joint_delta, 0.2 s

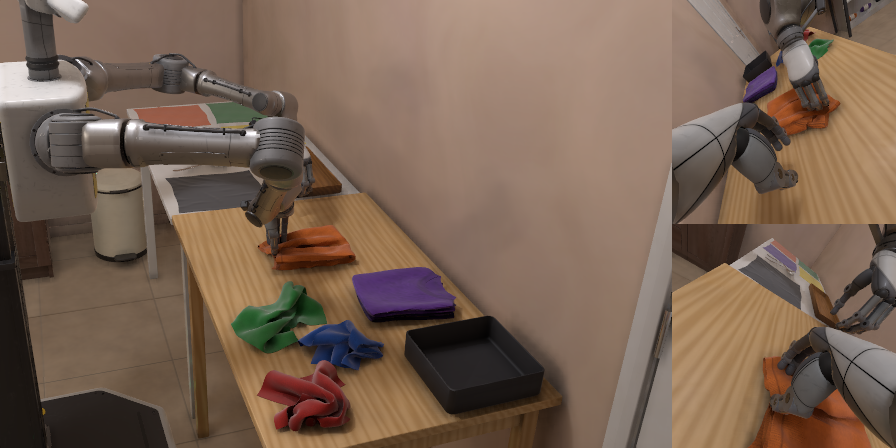R joints 86 45 -118 111 35 -13 50, 555 -24 807, 0 0 -100, 28 96 0, 39, tips 14 23 134, 25 78 135, 7 78 135, -12 79 131. L joints 65 53 -66 96 100 -54 -34, 661 136 883, 0 0 -100, -14 99 0, 40, tips 14 -23 134, 25 -79 136, 6 -79 136, -11 -79 131. Torso joints 699. Base. Camera 19 -1720 1747, 35 83 -44, 93 -37 4

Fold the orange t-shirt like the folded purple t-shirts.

R501497497493503506498499t500500500i500499500m500499500r500500500 L500500500500500500500501t500500500i500500500m500500500r500500500 B500500500
